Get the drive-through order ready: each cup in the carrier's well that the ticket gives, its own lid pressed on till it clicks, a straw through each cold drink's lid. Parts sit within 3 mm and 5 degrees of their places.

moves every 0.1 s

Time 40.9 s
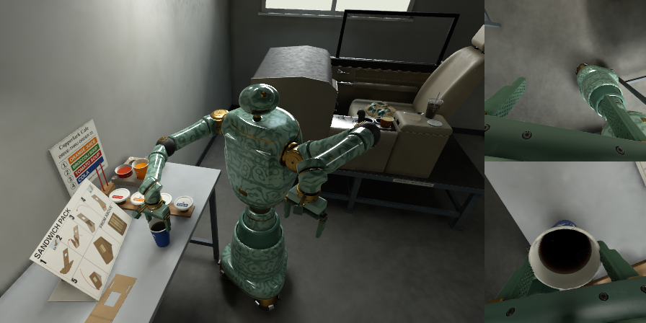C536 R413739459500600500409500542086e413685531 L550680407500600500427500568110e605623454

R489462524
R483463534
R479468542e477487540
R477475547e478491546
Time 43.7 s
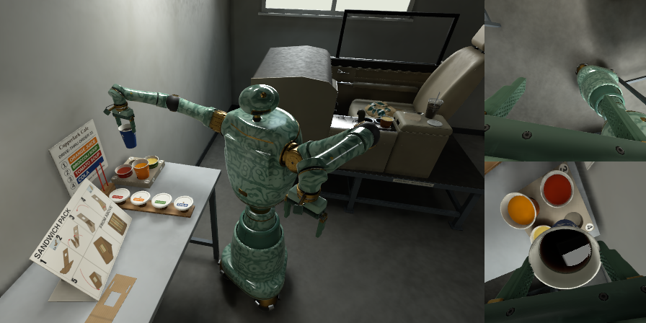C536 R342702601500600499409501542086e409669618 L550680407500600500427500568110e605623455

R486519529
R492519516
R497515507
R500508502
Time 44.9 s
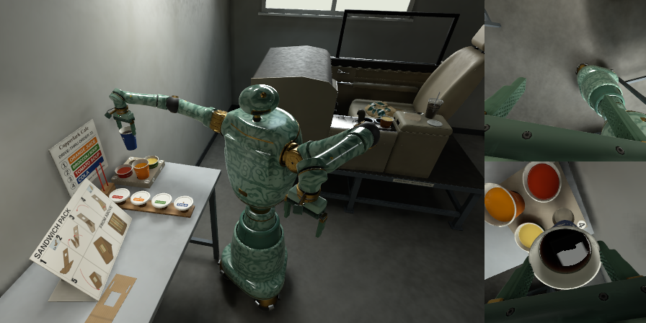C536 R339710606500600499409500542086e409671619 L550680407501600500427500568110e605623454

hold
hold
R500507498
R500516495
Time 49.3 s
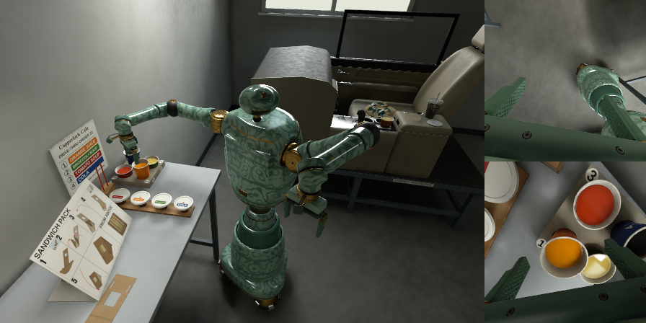C536 R354728565500600501438500579110e407676616 L551680407501600500427500568110e605623455

R527503439499523500500
R527505438499523499500e486499470
R525507440500522499500
R524509442500520500500
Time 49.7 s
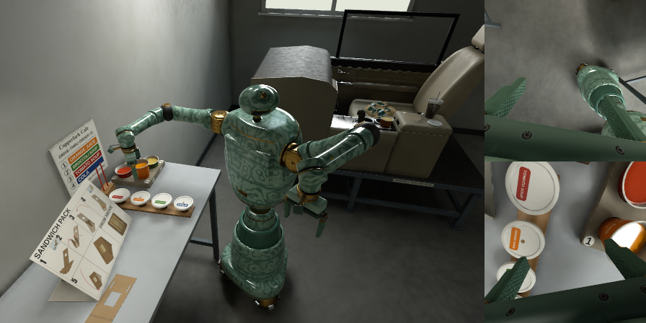C536 R365731539501600501467500594110e401676604 L551680407501600500427500568110e605624455

R524513446499520500500
R521516455499517500500
R516518464499513500500
R509517478499508500500
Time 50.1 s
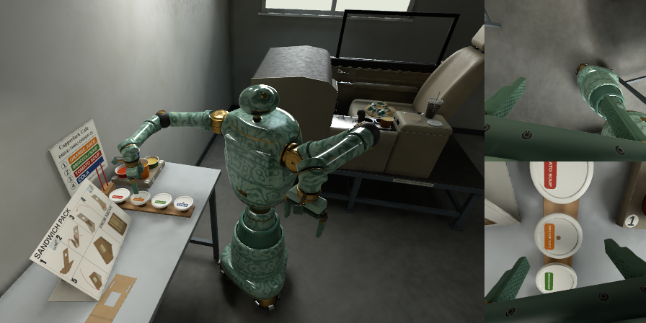C536 R373738521501600500489500599110e398679590 L551680407501600500427500568110e605624455

R504515490500504500500
R502508498
R501503500
hold
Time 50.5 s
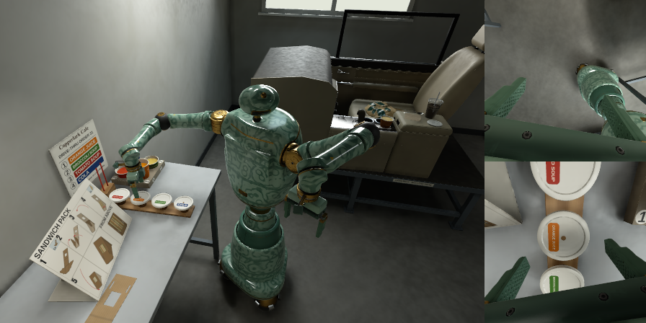C536 R373741520501600500491500600110e398681588 L551680407500600500427500568110e605624455

hold
hold
hold
R500499501
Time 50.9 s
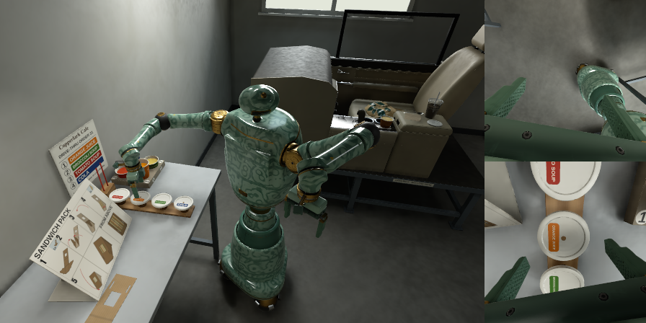C536 R373741520501600500491500600110e398681588 L551680407500600500427500568110e605624455

hold
hold
R500501501
R498509500
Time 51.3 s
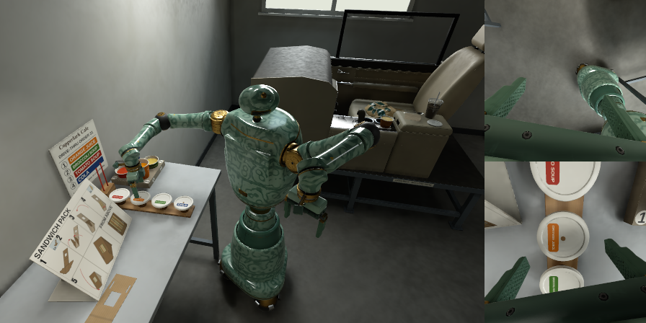C536 R373741520501600500491500600110e398681588 L551680407500600500427500568110e605624455

R496519499
R497526498499500500500
R498528499
R500524500
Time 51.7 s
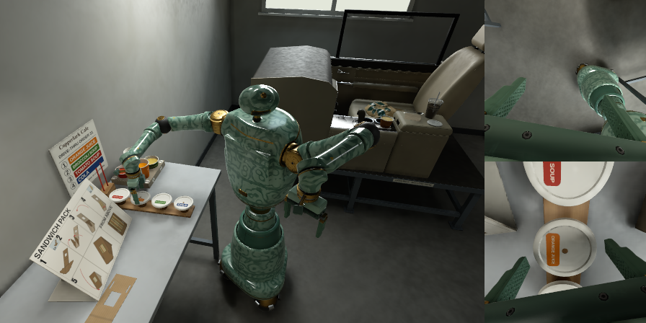C536 R372752520501600500491501600110e398686587 L551680407500600500427500568110e605624455

R500518500
R500510500
hold
hold
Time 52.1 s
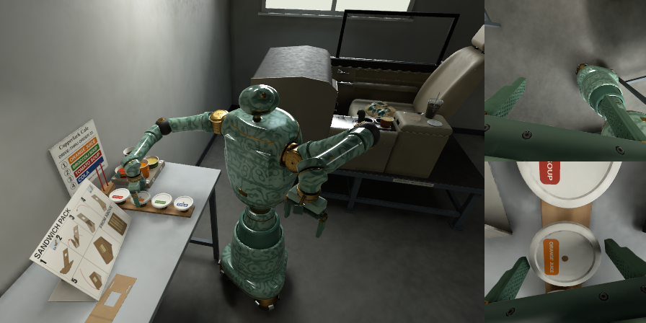C536 R372756519501600499491501600110e398688586 L551680407500600500427500568110e605624455

R501499500500500500483
hold
hold
hold
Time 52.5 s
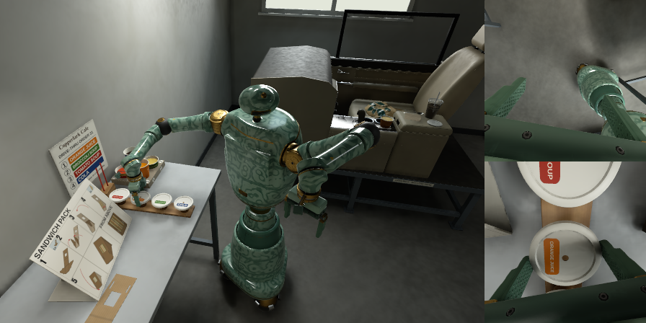C536 R372756519501600499491501600097e398688586 L551680407500600500427500568110e605624455

hold
hold
R500490501
R500478502
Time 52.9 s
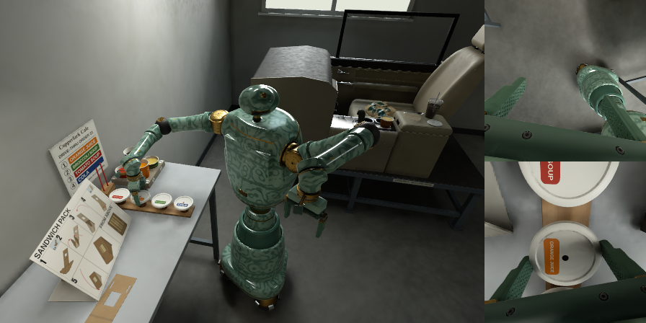C536 R372753520500600499491501600097e398688586 L550680407500600500427500568110e605624455

R499465508
R497458517
R495459531
R493464544501500500500
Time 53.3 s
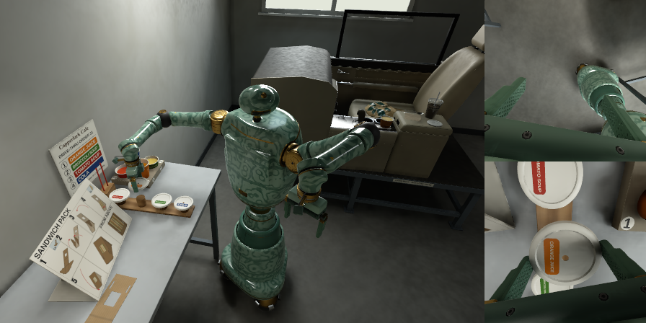C536 R370737529500600499491501600097e399680594 L551680407500600500427500568110e605624455

R492472553
R491479558
R491485561
R491490560
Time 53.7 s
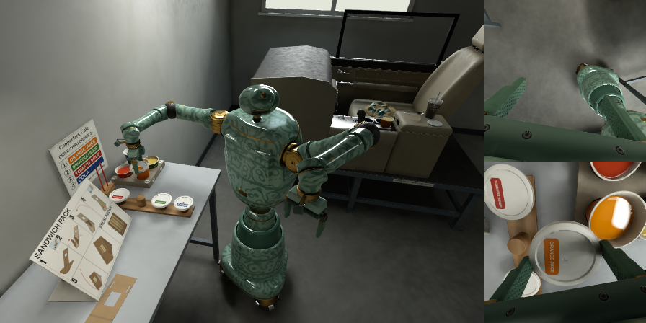C536 R367729553500600499490501600097e405677612 L551680407500600500427500568110e605624455

R492493553
R493496544501501500500
R494498532
R496499521
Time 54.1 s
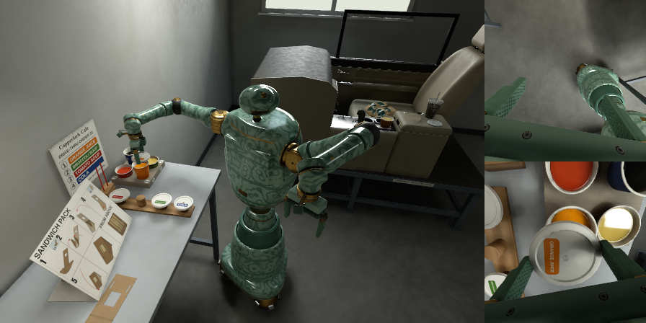C536 R364727570500600500491500600097e412676623 L551680407500600500427500568110e605624455

R498500511
hold
hold
hold
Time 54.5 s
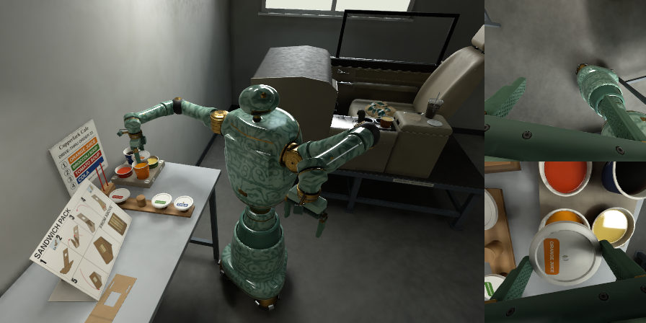C536 R364727572500600500491500600097e413676625 L551680407500600500427500568110e605624455

hold
R498505500
R495511500
R493515501
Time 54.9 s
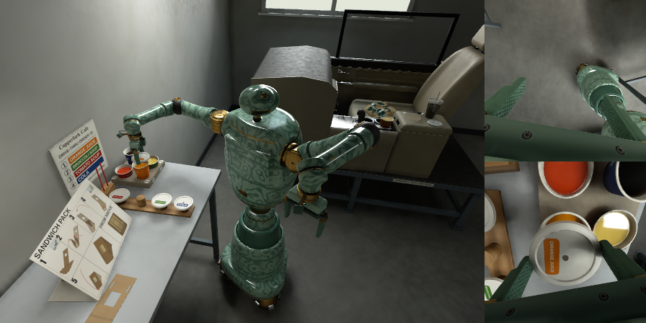C536 R362731572500600500491500600097e412676624 L551680407500600500427500568110e605624455

R493515501
R496515500
R498514500
R499513500
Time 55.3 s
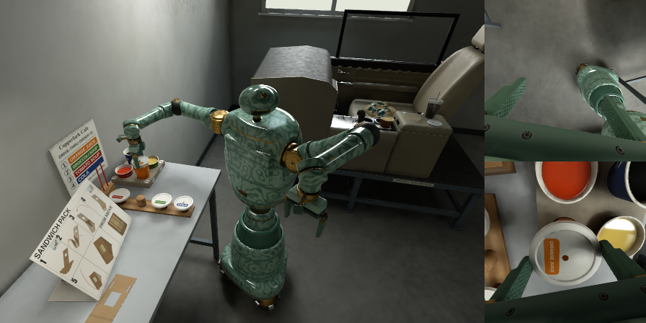C536 R360737572500600500491500600097e411677623 L551680407500600500427500568110e605624455

R499510500
R500505500
hold
hold
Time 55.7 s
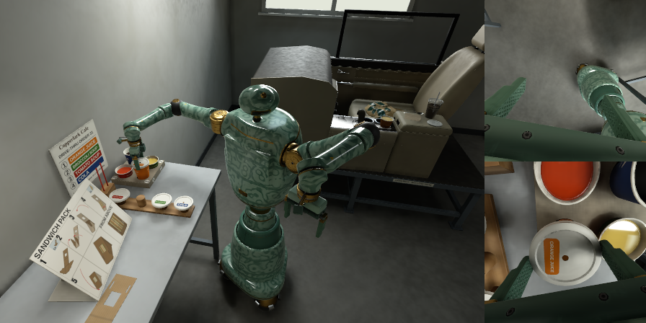C536 R360739572500600500491500600097e411677623 L551680407500600500427500568110e605624455

hold
R500500501500500500514
hold
hold
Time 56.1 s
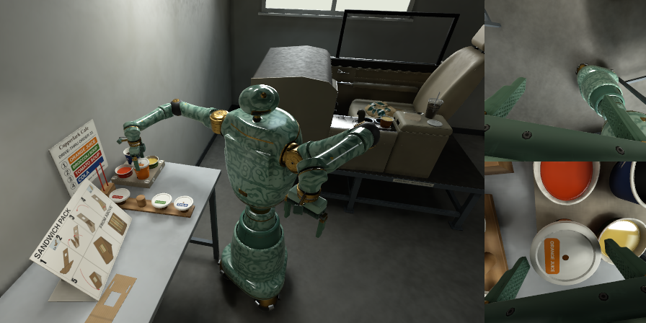C536 R360739572500600500491500600110e411677623 L551680407500600500427500568110e605624455

hold
R501495500
R501488500
R500486500
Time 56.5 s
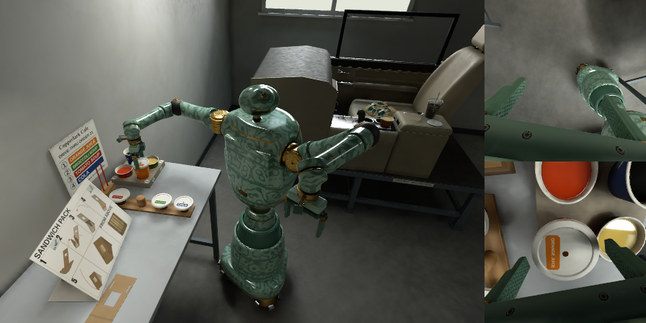C536 R360736572500600500491500600110e411677623 L551680407500600500427500568110e605624455

R500491500
hold
R500499500
R500499501500500500464
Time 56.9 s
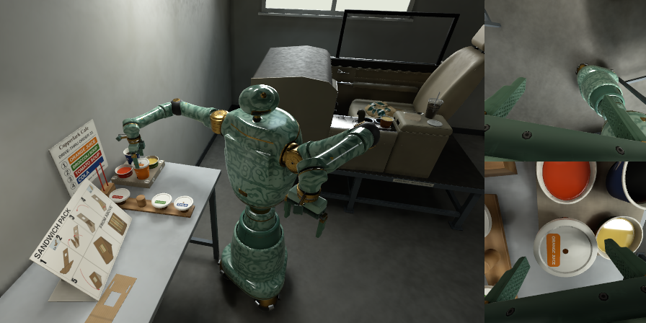C536 R360735572500600500491500600110e411677623 L551680407500600500427500568110e605624455

hold
hold
R500500500
R500501500
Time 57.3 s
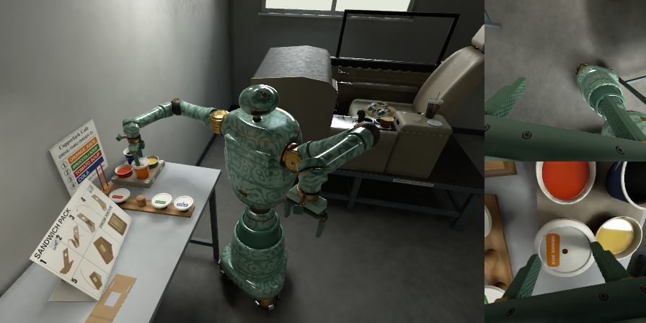C536 R360735572500600500491500600074e411677623 L551680407500600500427500568110e605624455

R500504500
R501507500
R501507500
R500507500
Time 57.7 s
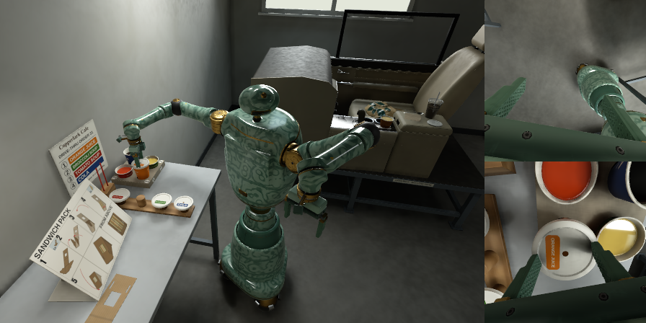C536 R360737572500600500491500600074e411677623 L551680407500600500427500568110e605624455

R500507501
R500509501500500500500
R500510501
hold
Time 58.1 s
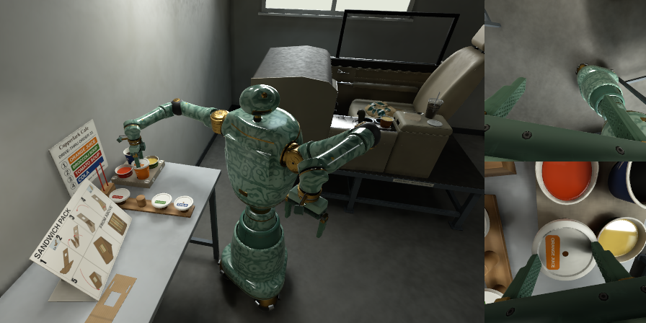C536 R360737572499600500491500600074e411677623 L551680407500600500427500568110e605624455

hold
R500499501
R501489500
R505480493
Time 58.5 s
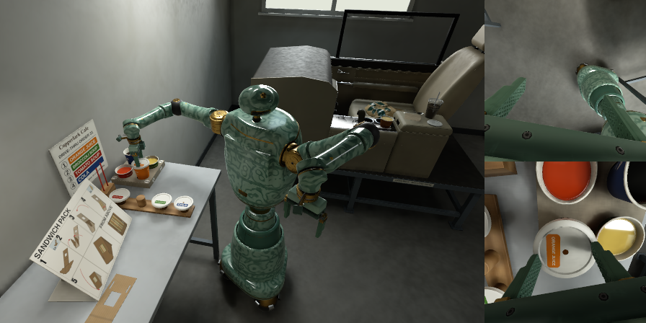C536 R360735571500600500492500600074e412677623 L550680407501600500427500568110e605624455

R513477484
R523483470
R531491457500500500536
R537499450e487498481
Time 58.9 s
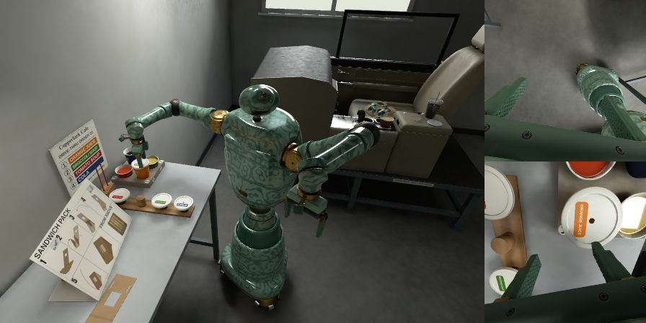C536 R371729557499600500491500600091e409677620 L551680407501600500427500568110e605624455

R539504448
R540507447
R540510447
R539512447
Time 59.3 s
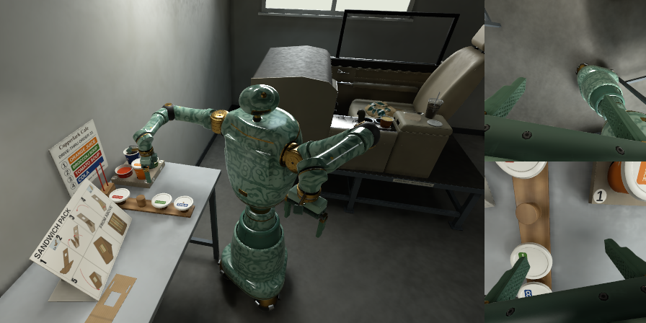C536 R388732535499600500491500600110e403677608 L551680407501600500427500568110e605623455

R537513450
R533513457
R527514466
R517514477
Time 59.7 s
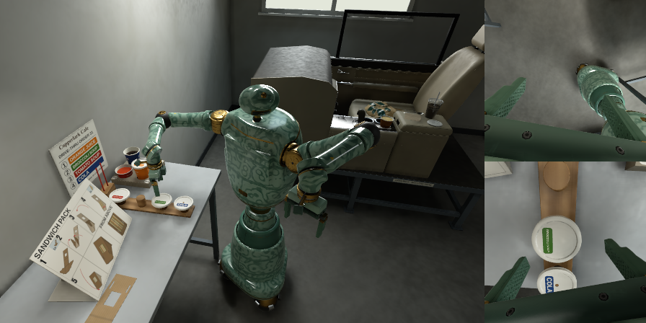C536 R399737519499600500491499600110e398681591 L551680407501600500427500568110e605623455

R509512487
R504507495
hold
hold
